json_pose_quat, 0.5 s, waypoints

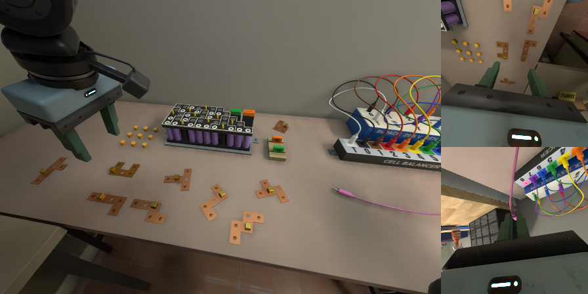R 318 -657 1018, 54 -53 -65, 71 70 2, 11. L 470 190 983, 10 24 -97, -94 35 -1, 60. Base. Camera 237 -9 1172, 71 -7 -70, -10 -99 0
{"right": {"position": [0.318, -0.657, 1.018], "rotation": [0.387, 0.356, 0.837, -0.152], "gripper": 0.011}, "left": {"position": [0.470, 0.190, 0.983], "rotation": [0.109, -0.567, 0.813, 0.072], "gripper": 0.060}, "base": [0.000, 0.000, 0.000]}

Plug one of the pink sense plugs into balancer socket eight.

{"right": {"position": [0.300, -0.721, 0.966], "rotation": [0.329, 0.455, 0.805, -0.190], "gripper": 0.000}, "left": {"position": [0.471, 0.190, 0.981], "rotation": [0.108, -0.567, 0.813, 0.073]}}
